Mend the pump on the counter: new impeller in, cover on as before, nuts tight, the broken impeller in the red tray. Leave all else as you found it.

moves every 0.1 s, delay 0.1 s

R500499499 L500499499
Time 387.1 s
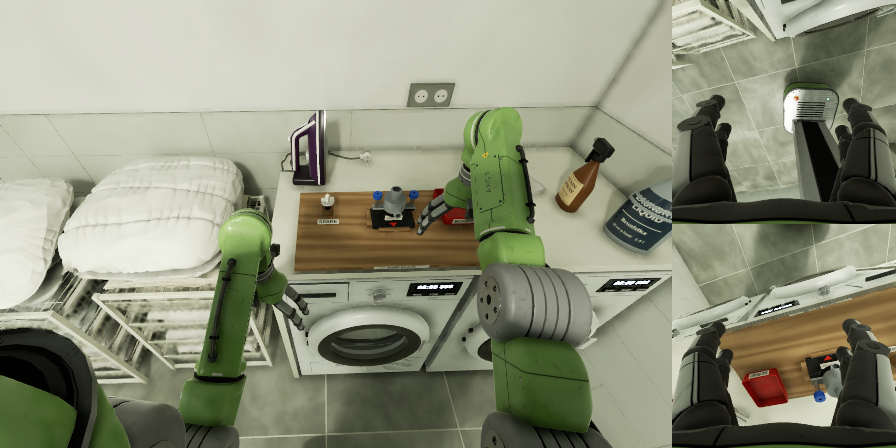C545 R571627376500600500403500522126t518426647i518574647m482574647r482426647e561583302 L465652337500600500598500478126t518574647i518426647m482426647r482574647e456616265 E513545

R500497498 L500497499
R500490498e500491501 L500490499e500491501
R500482498e500483501 L500482498e500483501
R500475499e500477502 L500476498e500479502
R500476498e500477502 L500476498e500479502
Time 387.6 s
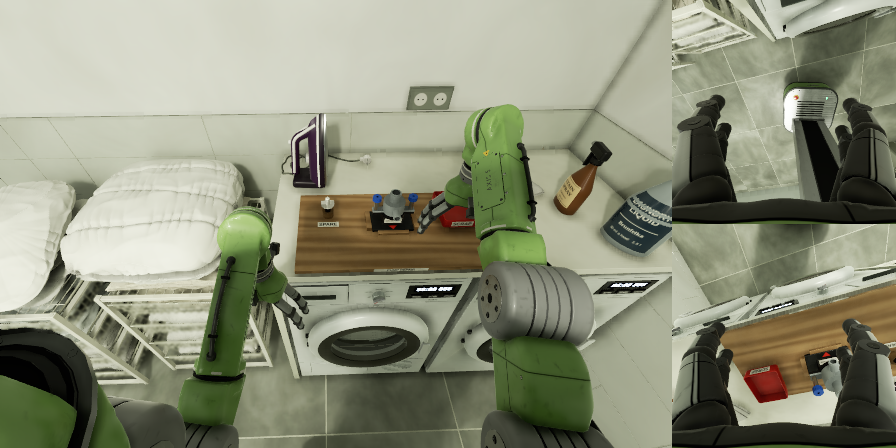C545 R571626376500600500403500522126t518426647i518574647m482574647r482426647e561583301 L465650337500600500597500478126t518574647i518426647m482426647r482574647e456617265 E513545

R500478498e500478501 L500478499e500479502
R500482499e500482501 L500482499e500480501
R500490499e500489501 L500490499e500488501
hold
hold
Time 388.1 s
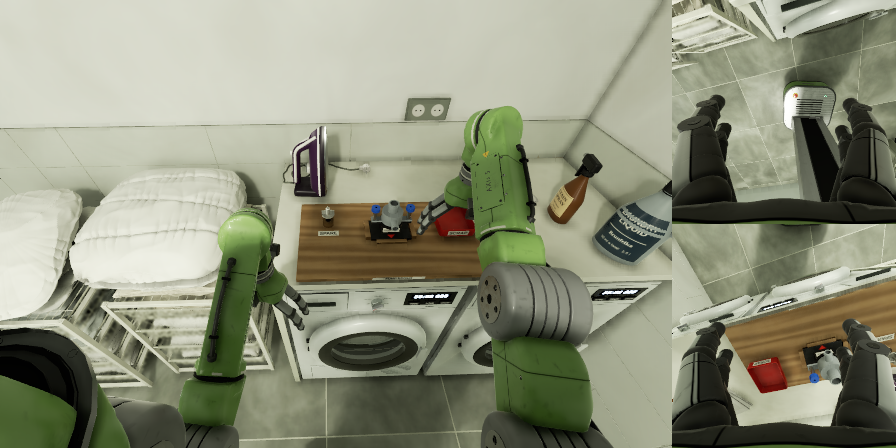C545 R571627376500600500403500522126t518426647i518574647m482574647r482426647e561583302 L465651337500600500598500478126t518574647i518426647m482426647r482574647e456616265 E513545

hold
hold
R499500497t500501500i500499500m500499500r500501500 L502498502t500499500i500501500m500501500r500499500
R500502496500499500500t500507500i500494500m500494500r500506500 L504497506500502500500t500493500i500507500m500507500r500493500
R501502496500496500500t500512500i500488500m500488500r500512500e501508500 L507496508500512500500t500488500i500512500m500512500r500488500
R501502497500492500500t500511500i500489500m500489500r500511500 L511495510501525500500t500489500i500511500m500511500r500489500
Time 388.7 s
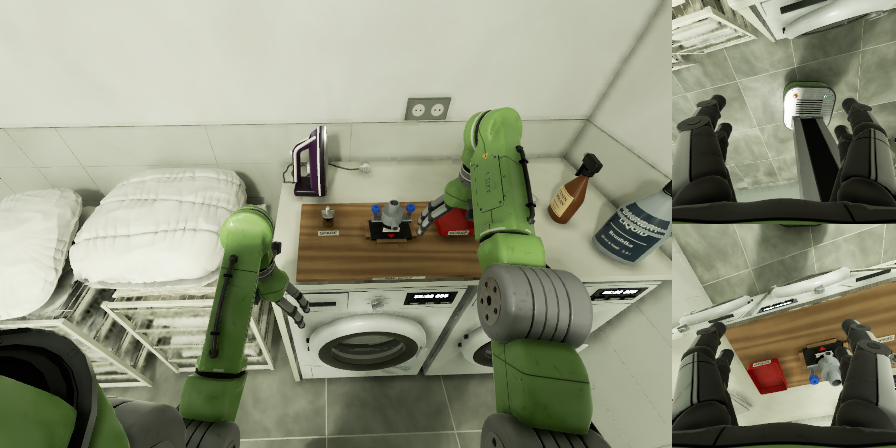C545 R571628376500600500402500522126t518428647i518572647m482572647r482428647e560583301 L466651339500600500597500477126t518572647i518428647m482428647r482572647e456615267 E513545

R502504496500487500500t500509499i500490499m500490499r500510499 L514495511501537500500t500491500i500511500m500511500r500489500
R502504495500485500500t500506500i500489500m500489500r500511500 L515495511501546500500t500494500i500511500m500511500r500489500
R502503494500484500500t500505500i500489500m500489500r500511500 L515494511500549500500t500495500i500511500m500511500r500489500
R502503494500483500500t500505500i500488500m500488500r500512500 L516492512500550500500t500495500i500511500m500511500r500489500
R502504493500483500500t500507500i500489500m500489500r500511500e501507497 L515491513501549500500t500493500i500511500m500511500r500489500e504495510
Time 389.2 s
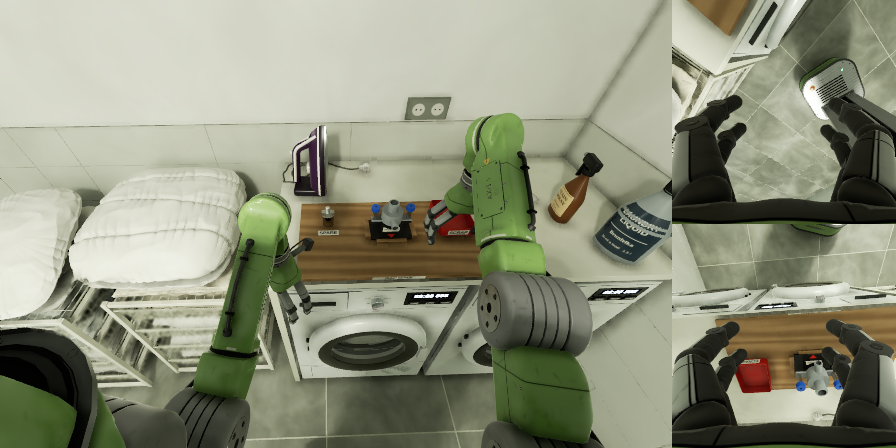C545 R571629374500600500400500499094t518443647i518553647m482553647r482447647e561585299 L473648345500600500559500419094t518557647i518447647m482447647r482553647e459613274 E513545

R503504493500484500500t500508500i500489500m500489500r500511500 L514492513501549500500t500492500i500511500m500511500r500489500e506493516
R503503492500484500500t500508500i500488500m500488500r500512500 L513492513500550500500t500492500i500512500m500512500r500489500e506493519
R502502492500484500500t500508500i500488500m500488500r500512500 L511491512500550500500t500492500i500512500m500512500r500488500
R502502492500484500500t500509500i500495500m500495500r500505500e501507495 L510490512500550500500t500491500i500505500m500505500r500495500
R502502492500484500500t500509500i500495500m500495500r500505500e501509496 L508490513500550500500t500491500i500505500m500505500r500495500
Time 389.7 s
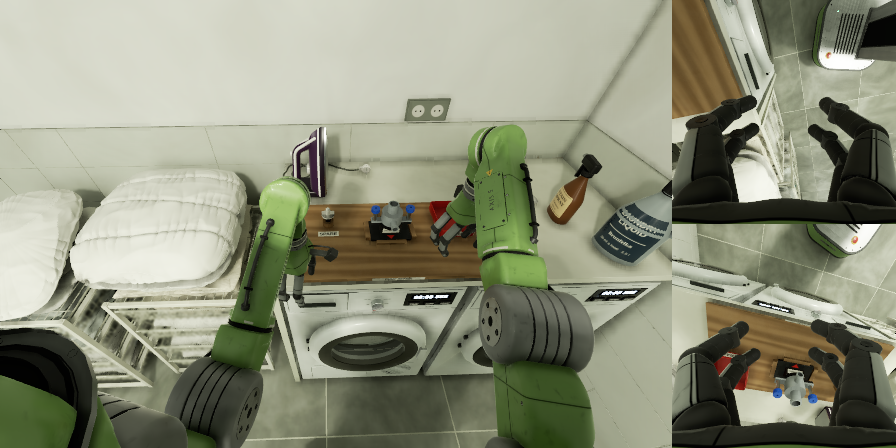C545 R573633371500600500405500468066t518455647i518536647m482536647r482464647e561588296 L480645352500600500470500404066t518546647i518463647m482463647r482537647e462611282 E513545

R501501492500483500500t500511500 L507490514500550500500t500490500i500503500m500503500r500496500
R501500493500484500500t500504499i500491498m500491498r500509498 L506491515500549500500t500497500i500508499m500508499r500492499
R501501493500484500500t500516496i500474492m500474492r500526492 L506492516500550500500t500484497i500525493m500525493r500474493
R501500493500484500500t500503500i500501500m500501500r500499500 L505492517500550500500t500496500i500501500m500501500r500500499
R501500494500484500500i500507502m500507502r500493502e501502498 L504492518500549500500i500494501m500494501r500506501
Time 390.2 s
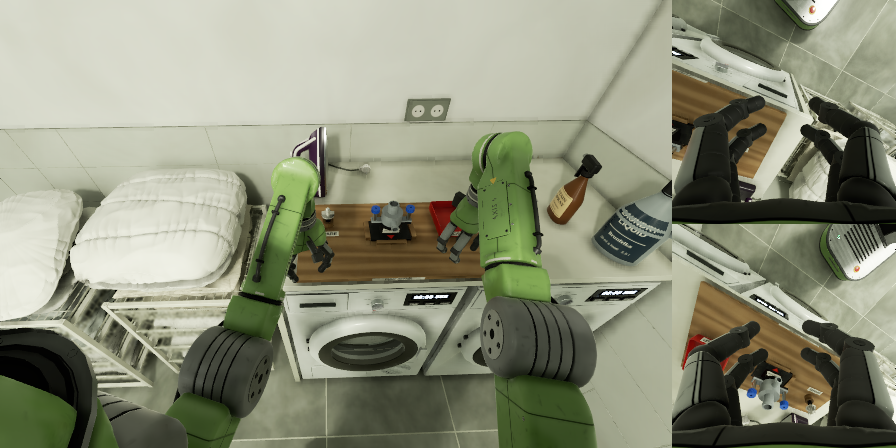C545 R574634367500600500420500440039t518468646i518524645m482524645r482476645e561590293 L484641361500600500406500467041t518533647i518475645m482475645r482525646e465606291 E513545

R502499495500483500500e501503499 L503492518501549499500t500504501r500513503
R502500495500483500500 L502493518501550499500
R501500494500484500500 L502493517501550500500
R500500495500484500500e500502500 L502494517501550500500e503497511
R501499496500484500500e500502501 L502494517501550500500e502497509
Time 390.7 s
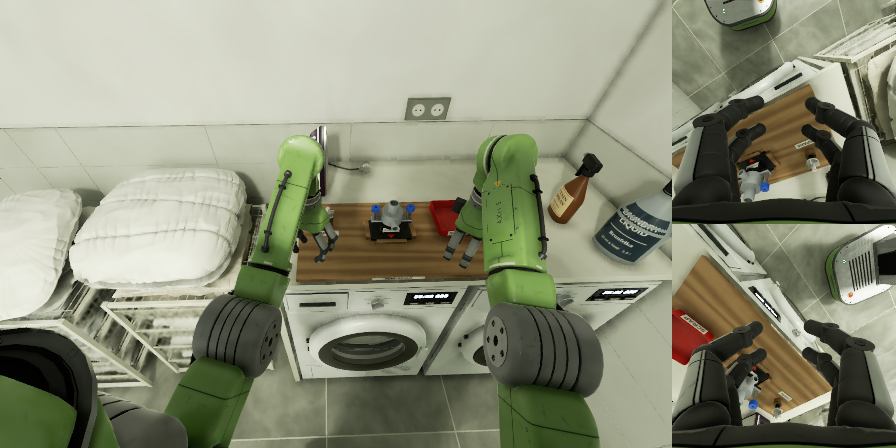C545 R575633365500600500442500419045t518469647i518530647m482530647r482470647e561590290 L486636371500600500417500556045t518531647i518470646m482470646r482530647e467601301 E513545

R501500496500484500500 L502495517500550500500
R501500496500484500500 L503495516500550500500e505495520
R500500497500483500500 L504496515501550500500e504494517
R500499498500484500500e500502502 L504496513501546500500e504491512
R500499498500491500500 L502497507501529500500
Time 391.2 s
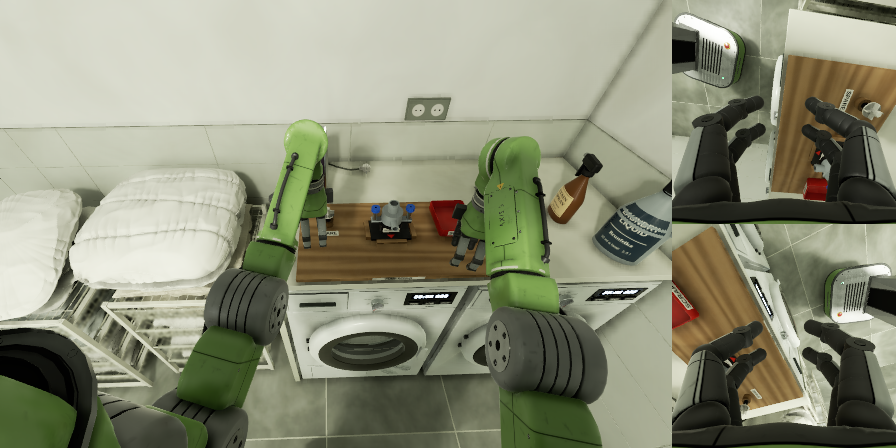C545 R575634364500600500470500405045t518469647i518530647m482530647r482470647e561590289 L488634381500600499496501600045t518531647i518470646m482470646r482531647e469598310 E513545

hold
L500499498
hold
L500499498500500500500
hold
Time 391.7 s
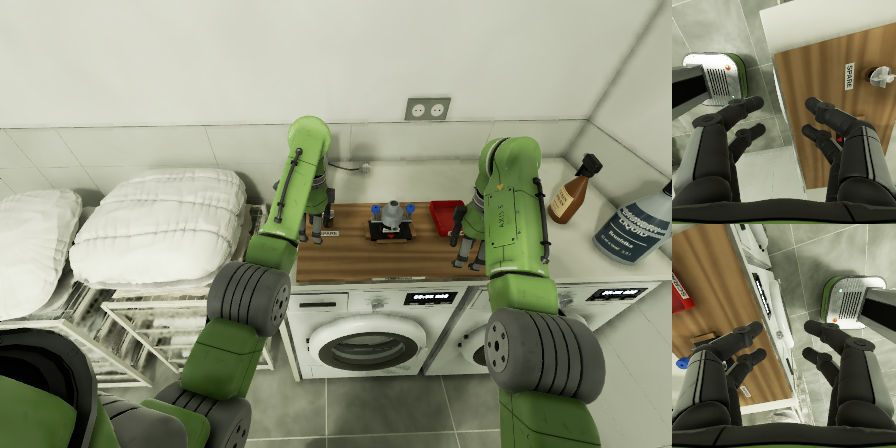C545 R575634364500600500478500402045t518469647i518530647m482530647r482470647e561591289 L488634383500600500522500598045t518531647i518470646m482470646r482531647e470596312 E513545

R500499498
hold
hold
hold
B502498501
B508494505
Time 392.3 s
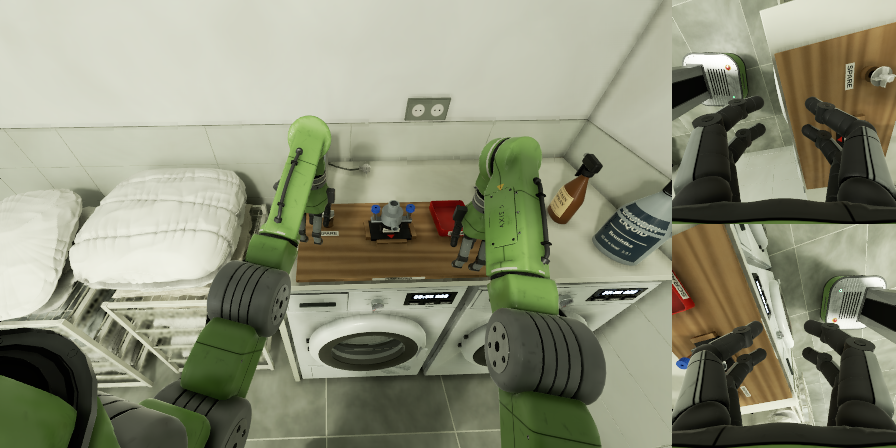C545 R575634363500600500478500403045t518469647i518530647m482530647r482470647e561591289 L488634383500600500522500598045t518531647i518470646m482470646r482531647e470596312 E513545

B516487510
B525480514
R504502502 B532473518
B539468523
L503500501 B544465526
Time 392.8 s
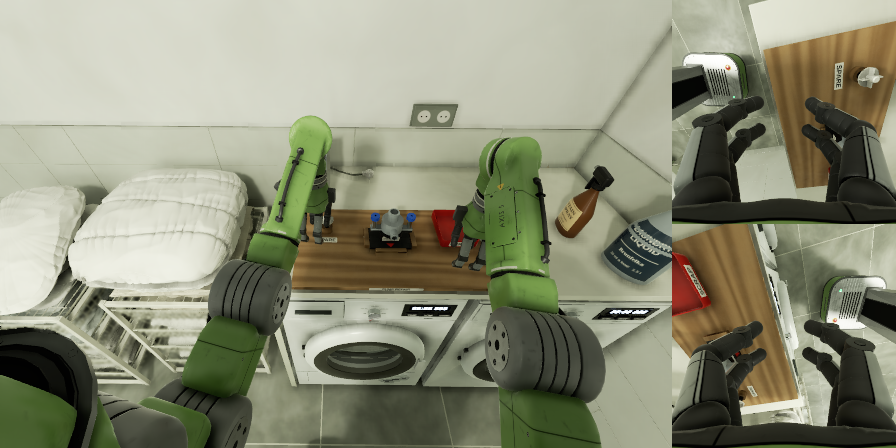C545 R576633364500600500478500403045t518469647i518530647m482530647r482470647e561591289 L489634384500600500522500598045t518531647i518470646m482470646r482531647e470596312 E513545

B548463527
B549461528
B549460529
B548462529
B546464527
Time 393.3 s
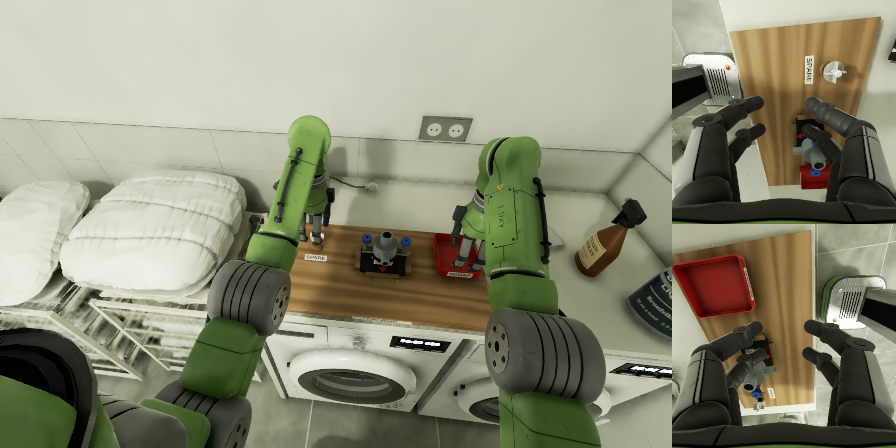C545 R575634363500600500478500403045t518469647i518530647m482530647r482470647e559591286 L488634383500600500522500598045t518531647i518470646m482470646r482531647e468596310 E513545

B541467524
B535471520
B528477517
B521484512
B512490507
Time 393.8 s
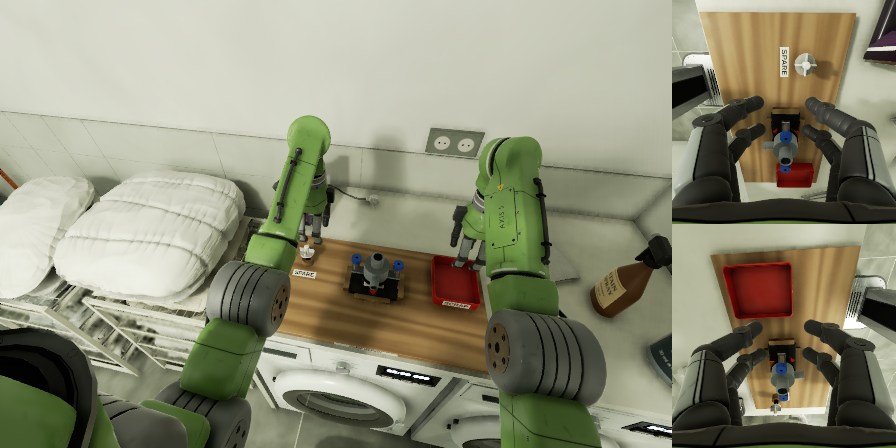C545 R574634362499600500478500403045t518469647i518530647m482530647r482470647e559591286 L487634382500600500522500598045t518531647i518470646m482470646r482531647e467596310 E513545

hold
hold
hold
hold
hold
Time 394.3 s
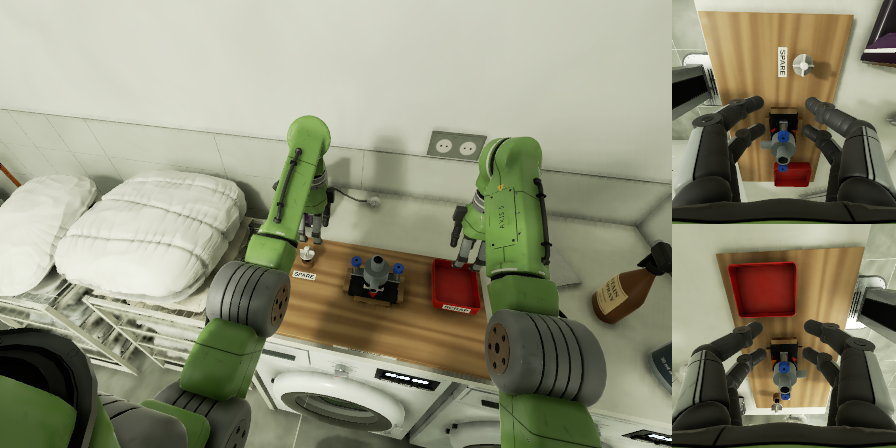C545 R575633363500600501478501403045t518469647i518530647m482530647r482470647e562591289 L488634383500600500522500598045t518531647i518470646m482470646r482531647e470596312 E513545

hold
hold
hold
hold
hold
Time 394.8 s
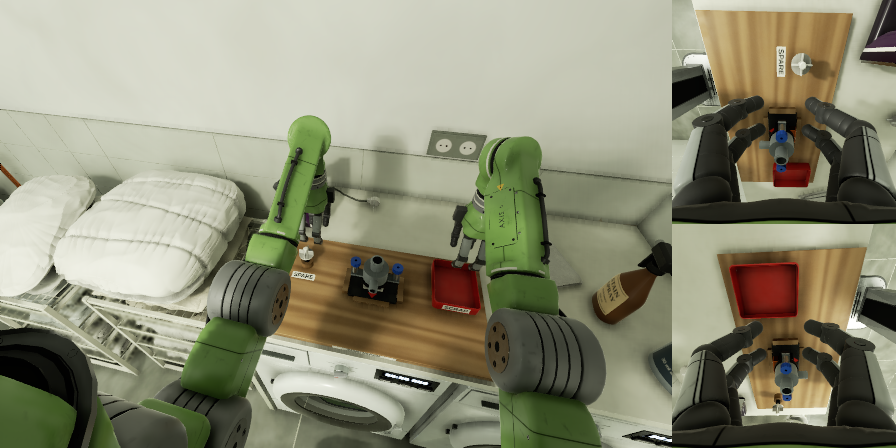C545 R575634363499600500478500403045t518469647i518530647m482530647r482470647e561591289 L488634383500600500522500598045t518531647i518470646m482470646r482531647e469596312 E513545

E496503
E480515
E459530
E448538
E456532
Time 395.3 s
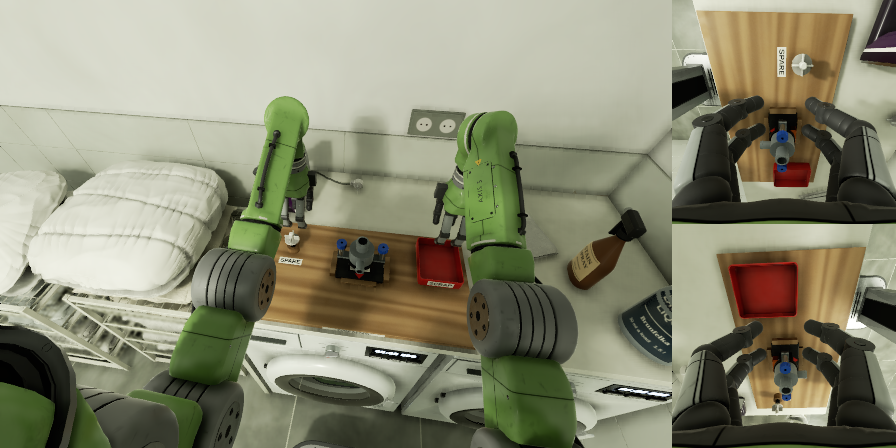C549 R562633371500600500487500401045t518469647i518530647m482530647r482470647e556590296 L474633382500600500512500599045t518531647i518470646m482470646r482531647e462595309 E507549

hold
hold
hold
hold
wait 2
R491503499500495500500t500501500i500499500m500499500r500501500 L508503498500495500500t500499500i500501500m500501500r500499500
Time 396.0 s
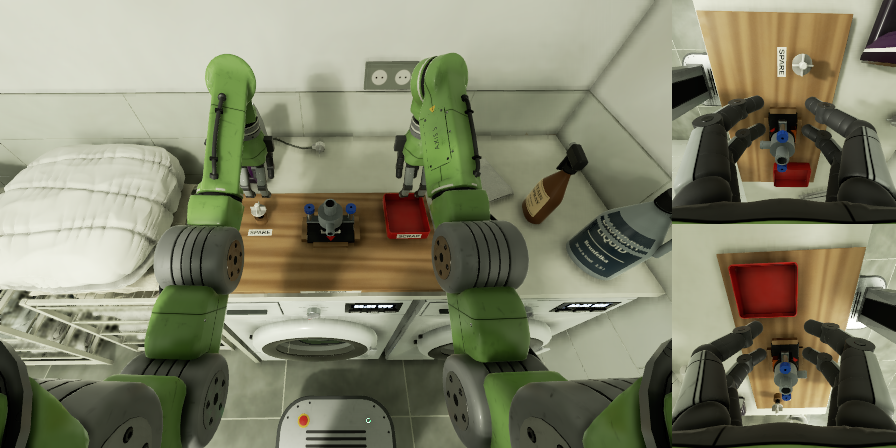C554 R545631378500600500500500400045t518469647i518530647m482530647r482470647e548589303 L456632379500600500500500600045t518531647i518470646m482470646r482531647e454594305 E500554

R480506500500490500500t500504499i500495499m500495499r500505499e496503503 L517507497500490500500t500496499i500505499m500505499r500495499e507498498
R469510502500482500500t500514496i500480494m500480494r500520494 L526510496500482500500t500485496i500520494m500520494r500479494
R461513503501475500500t500503499i500495499m500495499r500505499 L532513495501476500500t500496499i500505499m500505499r500495499
R456516503501472500500t500498501i500504501m500504501r500496501 L536517495500473500500t500503501i500496501m500496501r500504501
R455517503501472500500i500510503m500510503r500490503e479511509 L536519495500472500500i500490503m500490503r500510503e515500498
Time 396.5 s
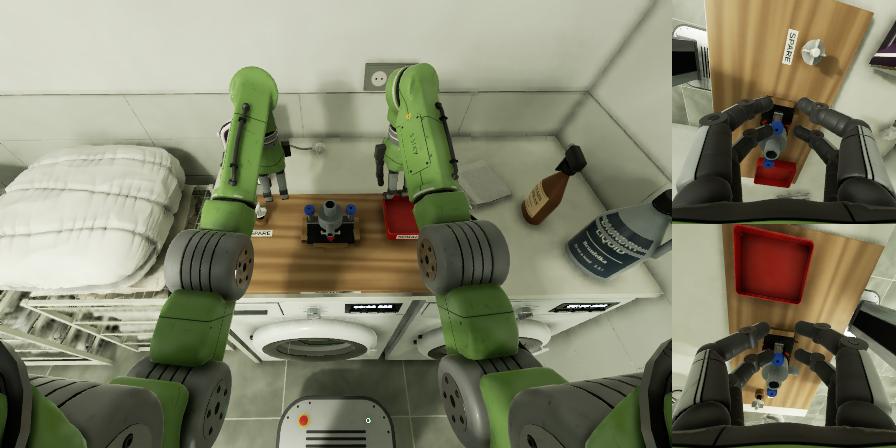C554 R533637380500600500525500403024t518478644i518518643m482518643r482482644e543591305 L466637378500600500475500597023t518521644i518482643m482482643r482518644e458595303 E500554

R462522503500472500500 L529522495500472500500i500494502m500494502e512503496
R471526503500473500500e491506505 L519525495500473500500e507511497
R483526502501475501500e492509504 L511525496501475499500e503507500
R492524501501478501500e497512503 L505522496501478499500
R499520499501487500500 L502516496501487500500
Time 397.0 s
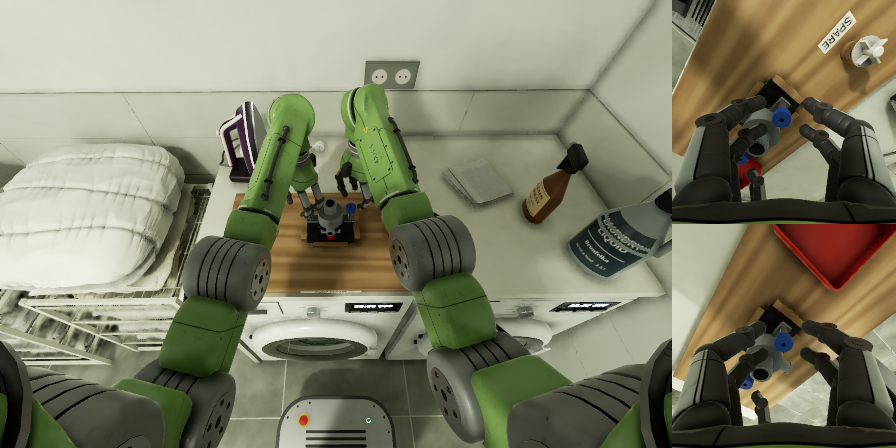C555 R515648382500600500569500428039t518473646i518528646m482528646r482472646e535594307 L480649376500600500431500572040t518528646i518472647m482472647r482528646e463597301 E500554

R501514499 L501512497500496500500
R501506499 L500506499
hold
hold
R500500498500500500500
